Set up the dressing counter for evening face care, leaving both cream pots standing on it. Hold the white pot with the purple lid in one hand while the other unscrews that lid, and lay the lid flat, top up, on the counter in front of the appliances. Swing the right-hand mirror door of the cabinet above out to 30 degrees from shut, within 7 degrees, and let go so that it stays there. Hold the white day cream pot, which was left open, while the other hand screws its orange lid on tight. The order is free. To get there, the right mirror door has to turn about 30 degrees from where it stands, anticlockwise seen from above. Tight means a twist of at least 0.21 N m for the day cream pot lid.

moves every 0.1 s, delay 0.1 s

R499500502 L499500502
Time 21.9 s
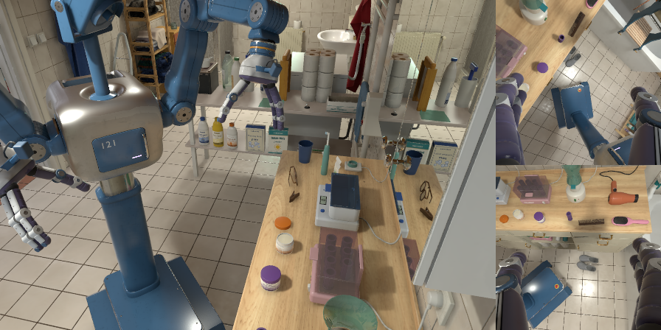C533 R411608379564577496487505401126t500425646i512574647m488574647e329549455 L499594442483591463410471468126t500575645i512426647m488426647e460547535

R498495501 L499495502
R498489501e520497481 L499489502e511498474
R498482502e519488481 L499483503e512489474
R498479502e519484480 L499480503e512485474
R498483503e519489480 L498484503e512490474
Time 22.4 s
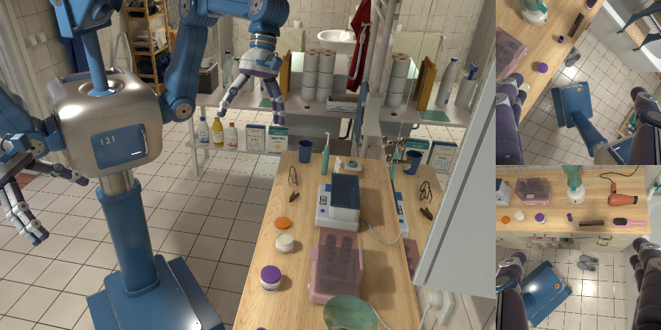C533 R411602379563577496487505401126t500425646i512574647m488574647e329543455 L500587442483591463410471468126t500575645i512426647m488426647e460541535

R498491502e519497480 L498491502e511498473
L499496502
hold
hold
hold
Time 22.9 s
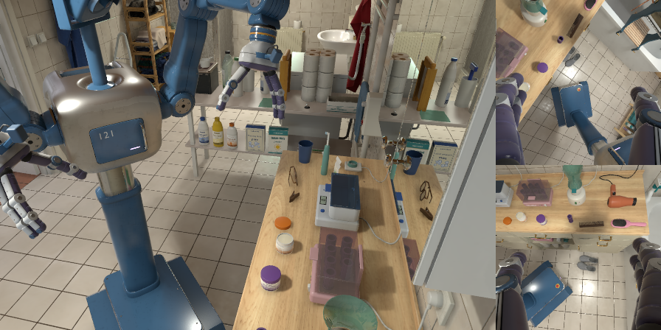C533 R411600379563577496487505401126t500425646i512574647m488574647e329541454 L500585442483591463410471468126t500575645i512426647m488426647e460539535

R501506504503498498500t500504500i500496500m500496500 L500508505503501497500t500496500i500505500m500505500
R505516506507496495500t500512500i500488500m500488500 L502519507507502492500t500488500i500512500m500512500
R510530508511494492500 L504533509512504487500t500488500i500512500m500512500
R513540508514492489500t500510499i500490499m500490499 L506544511516507482500t500490500i500511500m500511500
R516547510516492488500t500507500i500489500m500489500 L507552513521510478500t500493500i500511500m500511500
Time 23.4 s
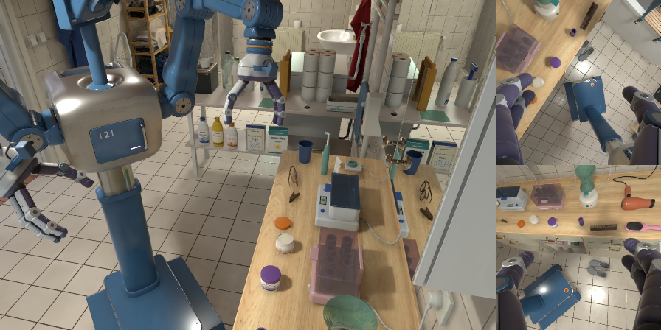C533 R416611382571570512497520402106t500438646i512561647m488561647e330544445 L502598445498598478405491471106t500562646i512440647m488440647e456538531

R519552513516493487500t500506500i500489500m500489500 L508557514525513476500t500495500i500511500m500511500
R520554514515495487500t500506500i500495500m500495500 L508557515528516476500t500495500i500509500m500509500
R520553514513497488500t500506500i500496500m500496500 L507555515529518477500t500493500i500504500m500504500
R521553515510498490500t500507500i500496500m500496500 L507553514529520480500t500492500i500503500m500503500
R521552516507499491500t500502500i500494500m500494500 L507553514529522483500t500498500i500505500m500505500
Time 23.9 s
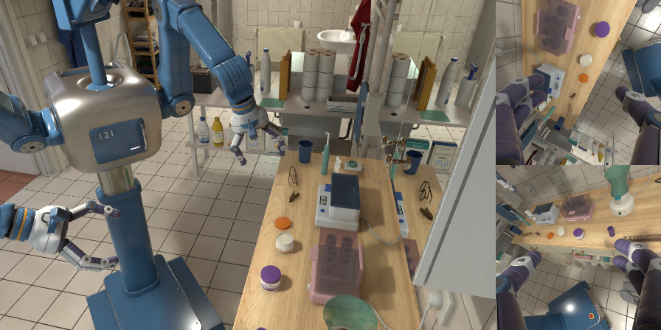C533 R427638389581548534512542410085t500447646i512550647m488550647e343557426 L508627453538591520407537507085t500552646i512451647m488451647e443542510

R521554517505501491500t500501500i500498500m500498500 L508556516529524488500t500499500i500501500m500501500
R521553516503502492500t500502500 L509558517527525494500i500501500m500501500
R522552516501503493500t500508500i500494500m500494500 L509558517524524500500t500489500i500508500m500508500
R522552516499503493500t500502500i500501500m500501500 L510557518520523505500t500497500i500499500m500499500
R522552517496504494500i500501500m500501500 L511556518513520510500
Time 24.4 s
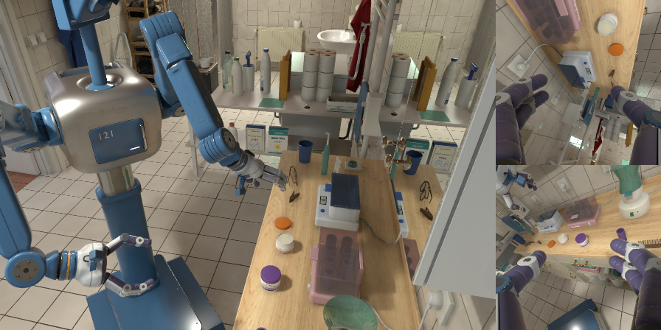C533 R439666396588535534516545412075t500453646i512545647m488545647e362575416 L514657461558573536426529561072t500546646i512457647m488457647e444554489

R522553518494504494500 L511557518508518514500
R522553519492504494500 L511558519503515517500
R522552518491505495500 L512557519500513518500
R522551517490505495500 L513555520496510518500
R522552518488505494500 L513554521494508518500
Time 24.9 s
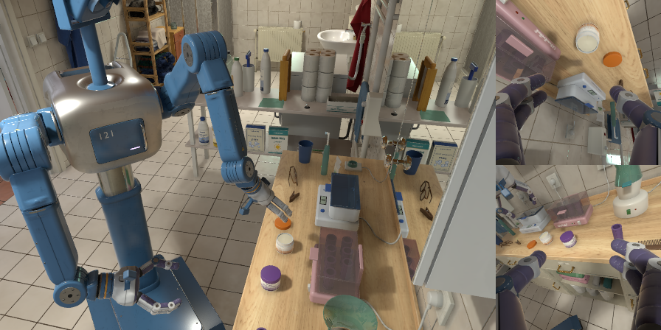C533 R451694403593530522513531406079t500451646i512547647m488547647e381598416 L520688469543586527440504580079t500548646i512452647m488452647e474565492

R522551519486506494500 L512550520494507515500
R522550519486507494500 L510546519495507511500
R520546517487508494500 L506534516496506507500
R517541515487507494500 L503523512498504504500
R512529512490506495500 L501510508499502502500
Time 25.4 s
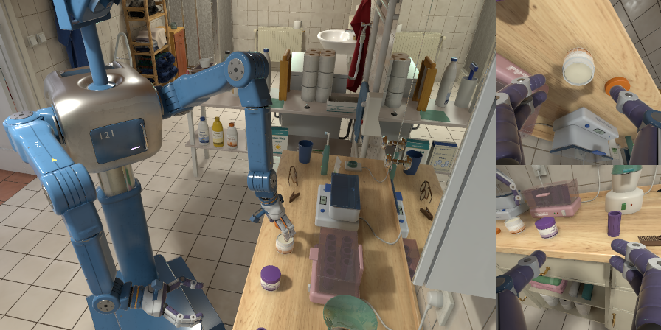C533 R462719410597524505504507400079t500451646i512548647m488548647e393625422 L524710476527595516449500586079t500548646i512452647m488452647e495579501

R508520510493505496500
R504509506
R501502504
hold
hold
hold
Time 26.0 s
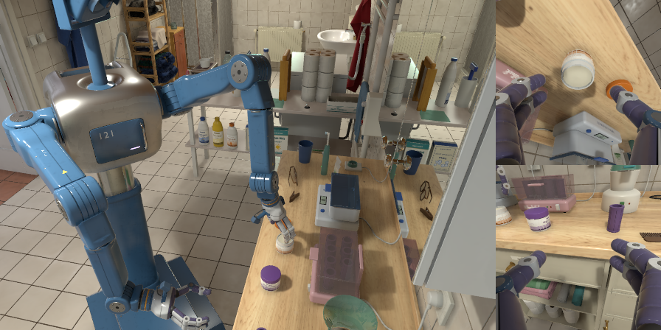C533 R465725412598521499499500400079t500451646i512547647m488548647e394632425 L524710476526595516450500586079t500548646i512452647m488452647e496579502

hold
R499497503
L498498506
R499497503
hold
hold
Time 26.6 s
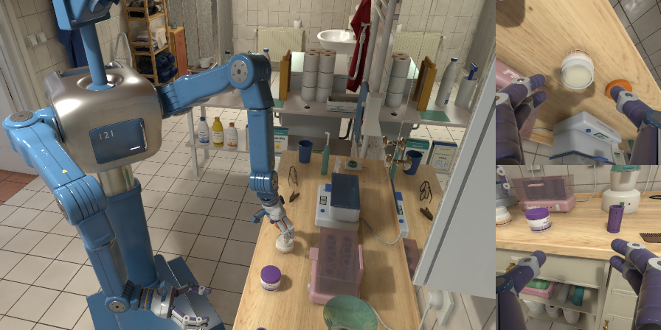C533 R465724412598521499499500400079t500451646i512547647m488548647e394631425 L524710476526595516450500586079t500548646i512452647m488452647e496579502

hold
L501507505
L503516506500500499500
L506523507
L507526507500501499500
L506526508
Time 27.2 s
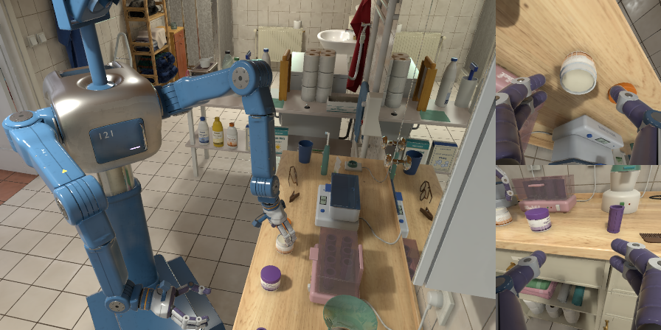C533 R465724412598521499499500400079t500451646i512547647m488548647e394631425 L526717477526595516450500586079t500548646i512452647m488452647e497587499

L505524509
L503519509
L502515508
L500509507
hold
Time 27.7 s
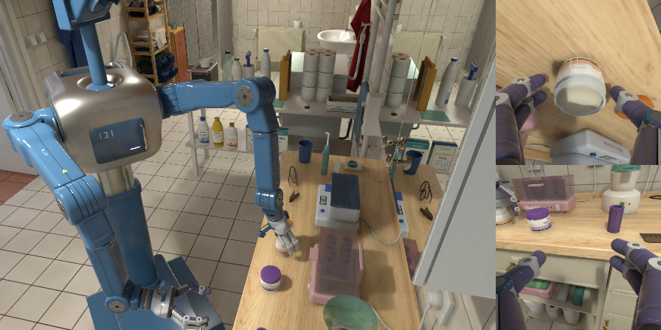C533 R465724412598521499499500400079t500451646i512547647m488548647e394631425 L529729478527595516450500587079t500548646i512452647m488452647e499595496

hold
L498498505
hold
hold
Lt500495500i500505500m500505500
Lt500489500i500511500m500511500
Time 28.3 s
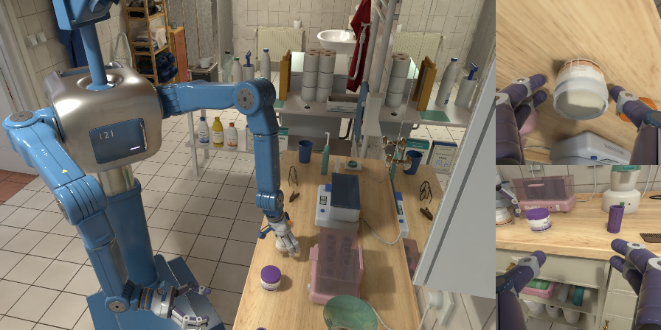C533 R465724412598521499499500400079t500451646i512547647m488548647e394631425 L530729478527595515450500587078t500548646i512453647m488453647e499595496

Li500511500m500511500
Lt500492500i500512500m500512500
Lt500499499i500501499m500501499
Lt500490498i500507499m500507499
Lt500480495i500514497m500513497
Lt500474493i500520496m500519496
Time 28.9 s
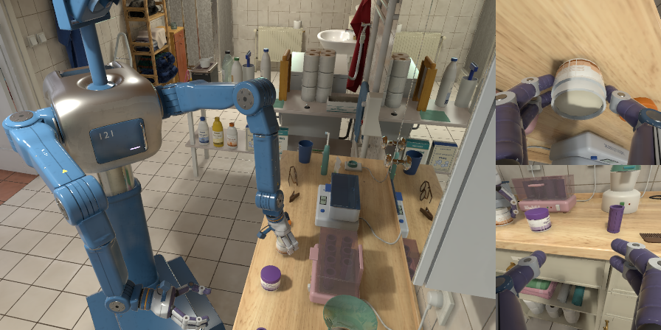C533 R465724412598521499499500400079t500451646i512547647m488548647e394631425 L530729478527595515450500587054t500536645i512465646m488466646e499595496

hold
Lt500473492i500523494m500521495
hold
hold
L498489506i500523495
L498478506
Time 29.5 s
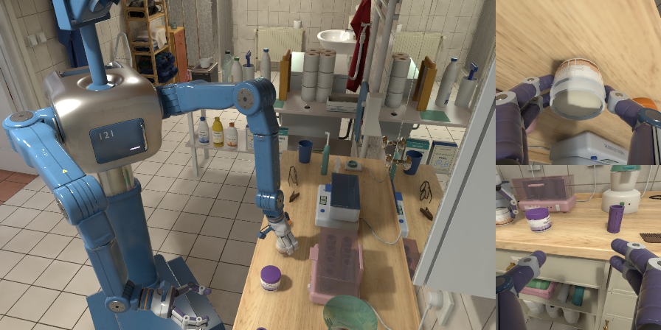C533 R465724412598521499499500400079t500451646i512547647m488548647e394631425 L530728478527595515450500587052t500535645i512465646m488467646e499594497

L498463505
R499498503 L496454503
L490458488
L483472472
L477487457
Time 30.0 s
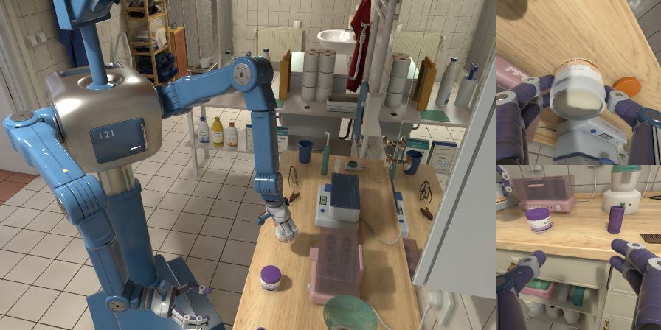C533 R465724413598521499499500400079t500451646i512547647m488548647e394632425 L526710472527595515450500587051t500535645i512465646m488467646e493580498

R499499500500500500500 L474495448
L473499445
L473500447499500500500
L473500446
L472500446
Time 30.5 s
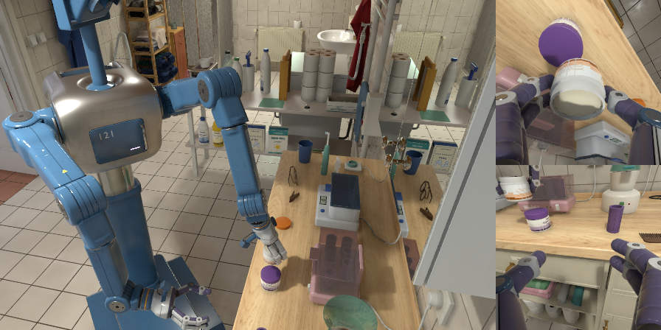C533 R465724412598521499499500400079t500451646i512547647m488548647e394631425 L514709444528595516450500587051t500535645i512465646m488467646e471584476

L471500445
R499499502 L471500447
L473500450
L475503455
L480518469
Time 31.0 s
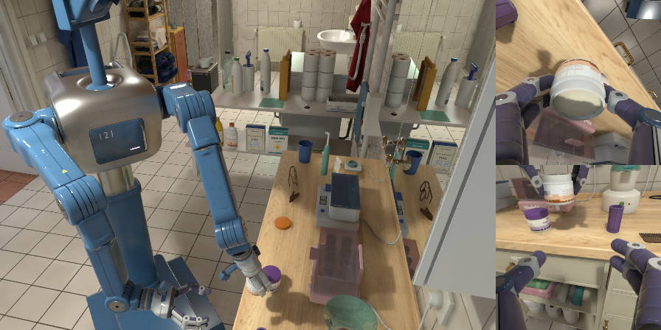C533 R465724412598521499499500400079t500451646i512547647m488548647e394631425 L500709416528595516450500587051t500535645i512465646m488467646e459597466

L486536487500501501500
L492542501501501501500
L496538507
L497527508500500500500
L496518509
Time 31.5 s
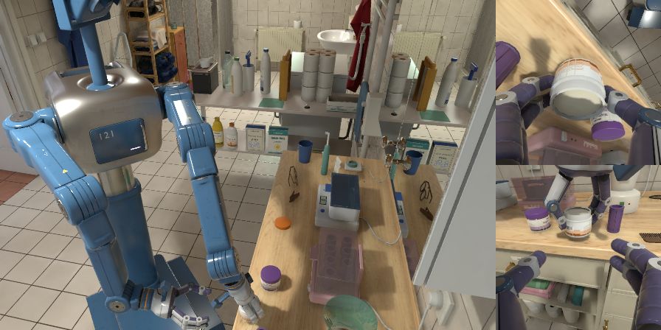C533 R465724412598521499499500400079t500451646i512547647m488548647e394631425 L497728412527595517450498587051t500535645i512465646m488467646e460617464

L495508509
hold
L494503514
hold
hold
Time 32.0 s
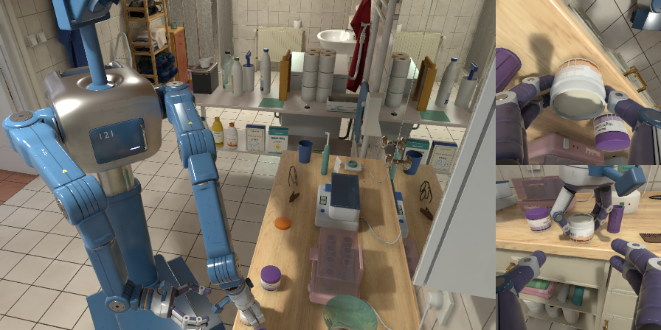C533 R465724412598521499499500400079t500451646i512547647m488548647e394631425 L498729411527595516450500587051t500535645i512465646m488467646e460619464

L494503515t500480495i500517497m500515497
L494504516t500493499i500506499m500505499
Lt500501500i500499500m500499500
Lt500503500i500497500m500497500
Lt500504500i500495500m500495500
Lt500513500i500486500m500485500
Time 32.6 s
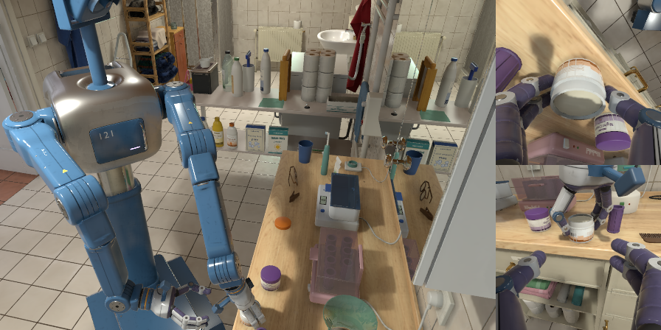C533 R465724412598521499499500400079t500451646i512547647m488548647e394631425 L498729411527595515450500587057t500538645i512463646m488465646e460619464

Li500489500m500487500
Lt500508500i500493500m500492500
Lt500502500
hold
L493502515
L492493513
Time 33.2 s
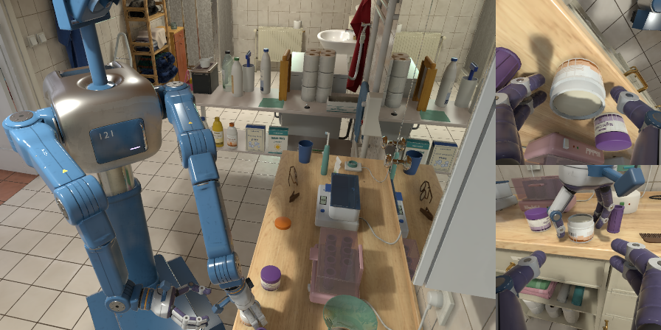C533 R465724412598521499499500400079t500451646i512547647m488548647e394631425 L498729411527595516450500587080t500549645i512452647m488452646e460619464

L491482510502500500500
L491467509502499499500
L493459512502497498500
L507463525502490494500
L521476543503483490500
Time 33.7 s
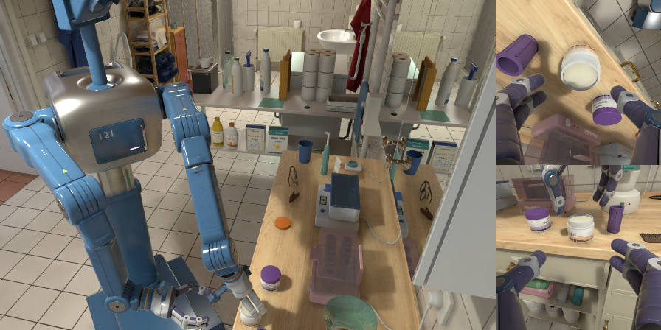C533 R465724412598521499499500400079t500451646i512547647m488548647e394631425 L498712412531594516445504583080t500549645i512452647m488452646e457603464

L530489554504480488500
L532496557503479488500
L530499556501480487500
L529498556500480487500
L525500556500480488500
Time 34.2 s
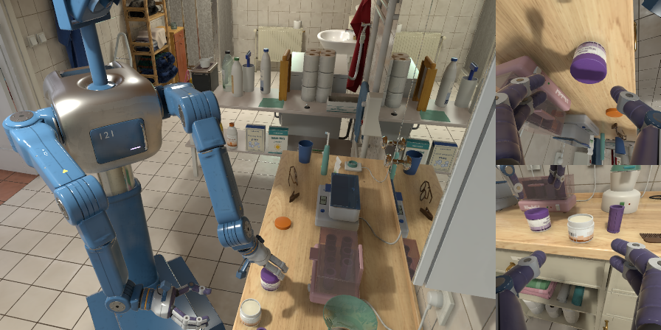C533 R465724412598521499499500400079t500451646i512547647m488548647e394631425 L514709439541585532421516559080t500549645i512452647m488452646e465593469

L523501559499479488500
L521504560497479488500
L519505561496479488500
L516507562494477489500
L514508563491475489500
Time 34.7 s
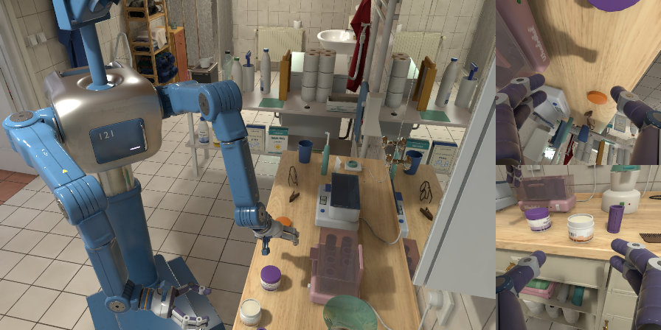C533 R465724412598521499499500400079t500451646i512547647m488548647e394631425 L525711469542580542409535524080t500549645i512452647m488452646e479589478

L513508561488473490500
L512506556487472493500
L514499545485472497500
L517493533484474500500
L516491527484475503500
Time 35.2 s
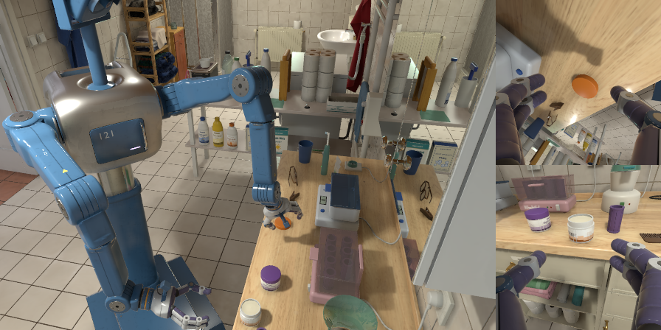C533 R465724412598521499499500400079t500451646i512547647m488548647e394631425 L532712492528588538414540470080t500549645i512452647m488452646e500585504

L511493524484477504500
L506496521483477505500
L501499519483478506500
L496501515483479507500
L492503511482479508500
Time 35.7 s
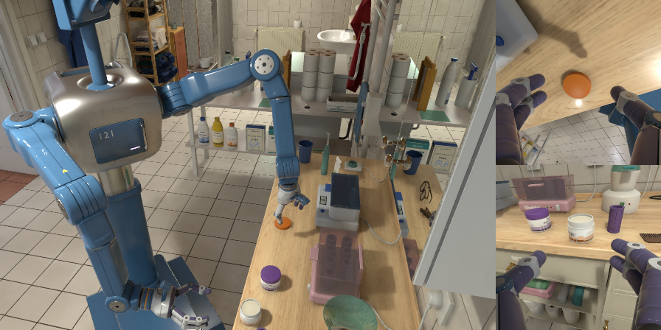C533 R465724412598521499499500400079t500451646i512547647m488548647e394631425 L534712499506599515432515429080t500549645i512452647m488452646e511589541

L487504506482480508500
L484504504484481508500
L485504506491486505500
L488502511499493501500
L490500514505498497500
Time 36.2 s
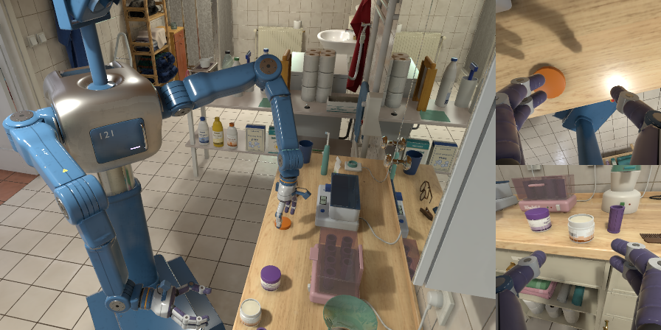C533 R465724412598521499499500400079t500451646i512547647m488548647e394631425 L530716498496600493453492412080t500549645i512452647m488452646e512600560

L492499514507501496500
L494497513506502498500
hold
L497496509
hold
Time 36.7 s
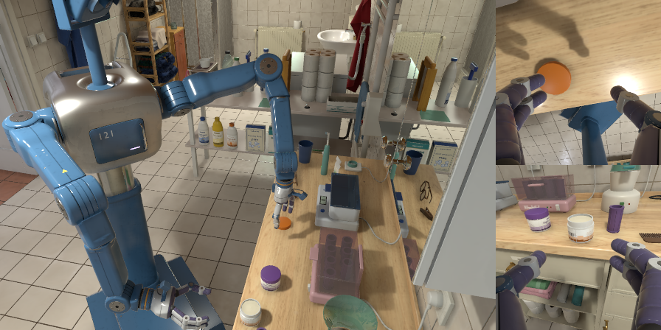C533 R465724412598521499499500400079t500451646i512547647m488548647e394631425 L529717499500600500452500412080t500549645i512452647m488452646e513597555

hold
R507500502 L498501515
R516502501 L500508523500499500500
R527504501 L502516531500498500500
R534505502 L503521535
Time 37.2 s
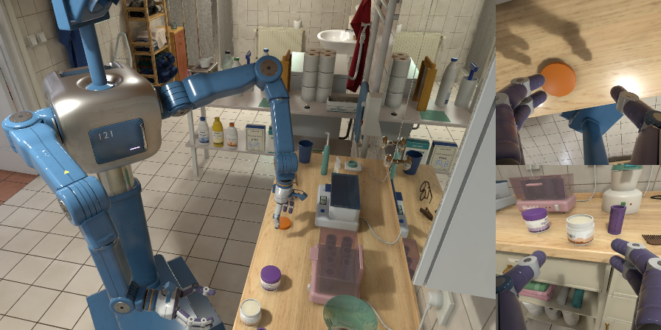C533 R471726412598521500500500400079t500451646i512547647m488548647e396634427 L530722504500600500453500412080t500549645i512452647m488452646e512603561

R537505502 L501521529
R536505501500500500500 L499517519500499500500
R532504501 L497511511
R526502502 L496506508
R520500503500500500500 L495501507
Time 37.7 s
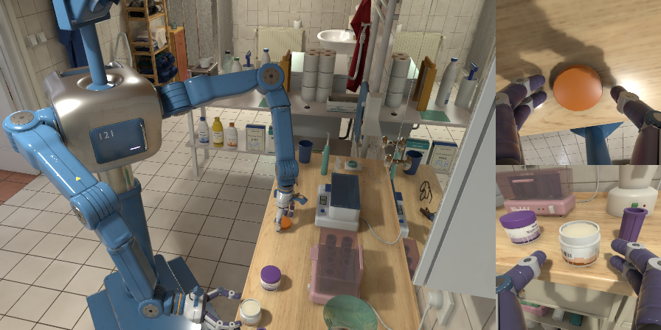C533 R489729411598520500500500400079t500451646i512547647m488548647e398644434 L531732510500600500454500411080t500549645i512452647m488452646e514605556

R517499505
R511497506 L496496507
R505496505
R500495505
hold
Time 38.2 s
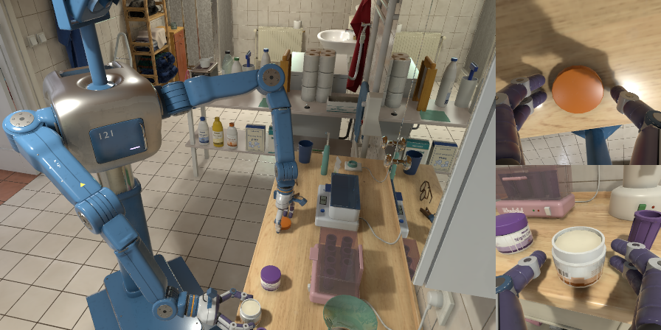C533 R496731411598520500500500400079t500451646i512547647m488548647e397651438 L531733510500600500454500411080t500549645i512452646m488452646e514605554

R496494506
hold
Rt500506500i500494500m500494500 Lt500493500i500506500m500506500
Rt500512500i500488500m500488500 Lt500487500i500512500m500512500
Ri500488500m500488500 Li500512500m500513500
Rt500509500i500488500m500488500 Lt500489500i500512500m500512500
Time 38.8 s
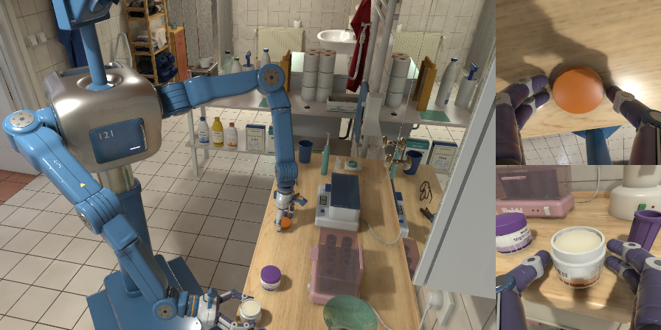C533 R496731411598521500500500400060t500460646i512538647m488538647e397651438 L531733510501600500454500411062t500539645i512459646m488460646e514605554

Rt500501500i500499500m500499500 Lt500496500i500511500m500510500
Rt500512497i500492498m500492498 Lt500495499i500501500m500504500
Rt500523494i500485496m500485496 Lt500485497i500507499m500511499
Rt500527492i500480495m500481495 Lt500475493i500514497m500518496
Rt500525493m500481496 Lt500474493i500517497m500521496
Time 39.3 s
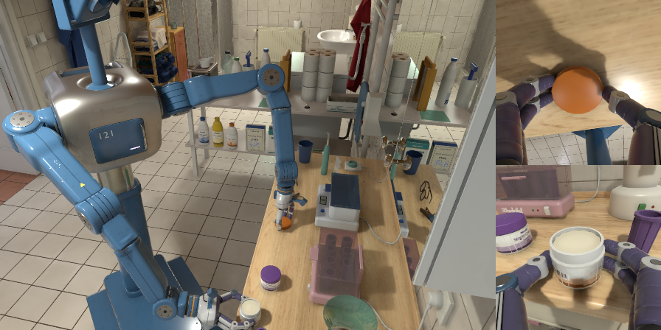C533 R496731411598521500500500400054t500464645i512535646m488535646e397651438 L531733510501600500454500411055t500535645i512464646m488462646e514605554

Rt500527492i500478495m500479495 Lt500473492i500520496m500524495
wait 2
Rt500504501i500518500
Rt500505502i500515501
Rt500508502i500518500
Rt500514500i500515499
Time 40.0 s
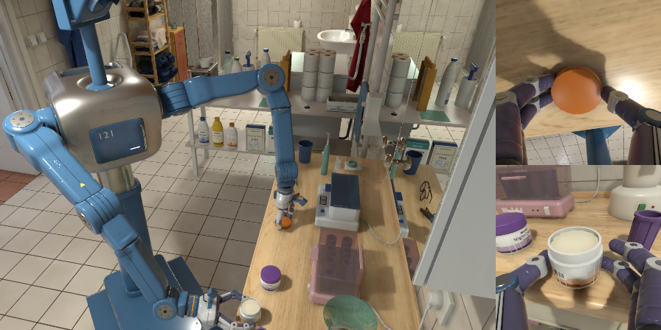C533 R496731411598521500500500400063t500460647i512550647m488532646e397651438 L531733510501600500454500411055t500535645i512464646m488462646e514605554

Rt500520497
Rt500523495i500507500
Ri500505501
Rt500520494i500504501
hold
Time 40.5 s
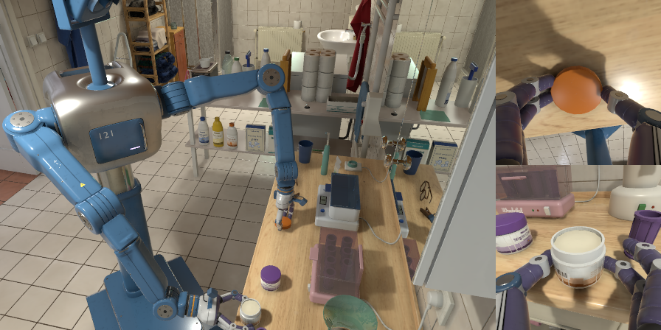C533 R496731411598521500500500400067t500465646i512563647m488536646e397651438 L531733510501600500454500411055t500535645i512464646m488462646e514605554

hold
hold
L494489501500501501500
L493482494500503501500
L491472484500504500500
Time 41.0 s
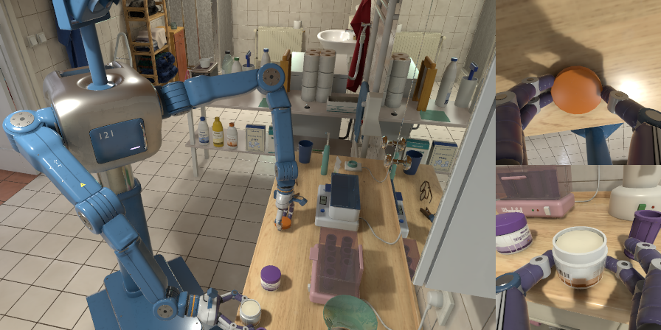C533 R496731411598521500500500400066t500466646i512563647m488537646e397651438 L531730508500600500452500412055t500535645i512464646m488462646e514603554

L488465476500505500500
L487463470500505500500
L487466466500505501500
L485476465
L484486465500499500500
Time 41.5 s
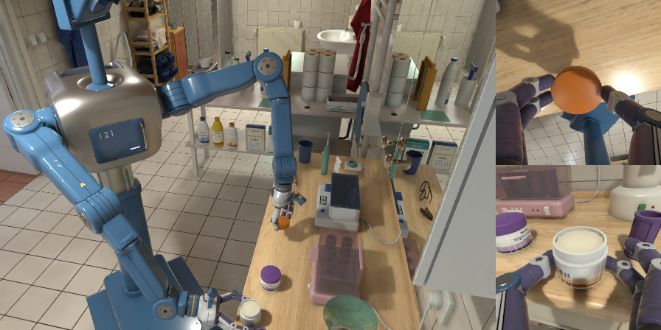C533 R496731411598521500500500400066t500467645i512563647m488537646e397651438 L526715489500600500446500416055t500535645i512464646m488462646e511589537

L484494465500495500500
L484497461500491500500
L483498456500487500500
L481499452499484499500
L480499448498484499500
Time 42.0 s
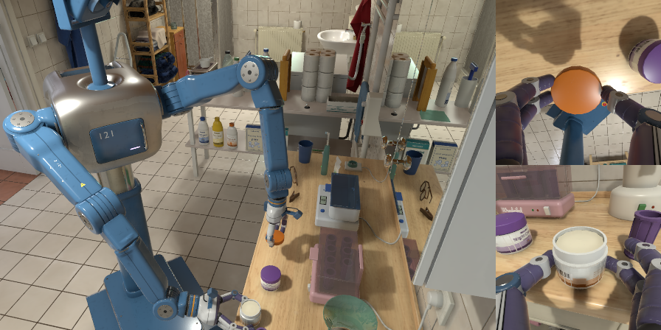C533 R496731411598521500500500400066t500467645i512563647m488537646e397651438 L518714466501600501462501408055t500535645i512464646m488462646e498582503

L480499445498485500500
L480498446498490500500
L480498446498494500500
L480498445499499501500
L479498444499503501500
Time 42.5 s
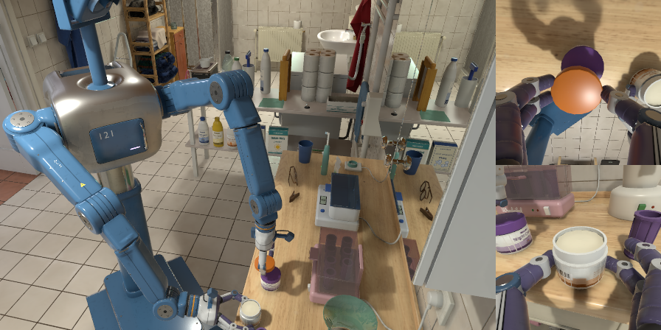C533 R496731411598521500500500400066t500467645i512563647m488537646e397651438 L508713437502600500476501403055t500535645i512464646m488462646e479587480

L479498446499506501500
L479499449499508501500
L483499459499508501500
L487501470499507500500
L491505484499504500500
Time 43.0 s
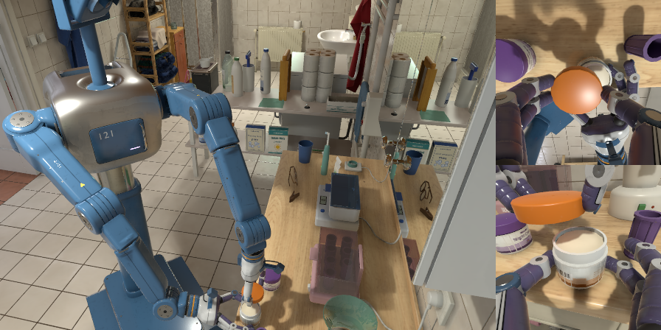C533 R496731411598521500500500400066t500467645i512563647m488537646e397651438 L499714412501600501465501406055t500535645i512464646m488462646e468599469

L494509494499502501500
L496507500
hold
hold
L497499504
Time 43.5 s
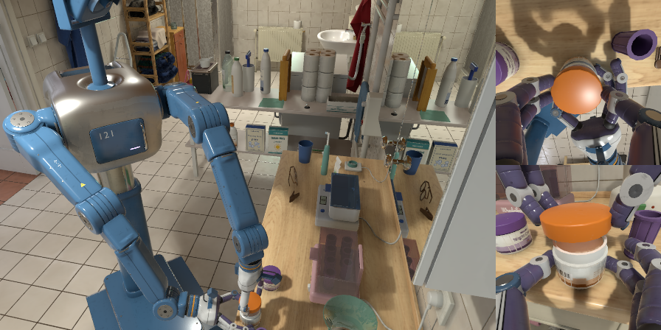C533 R496731411598521500500499400066t500467645i512563647m488537646e397651438 L498716410500600500463500407055t500535645i512464646m488462646e468603468

hold
hold
L496506505
L496511505
L495513506501498500500
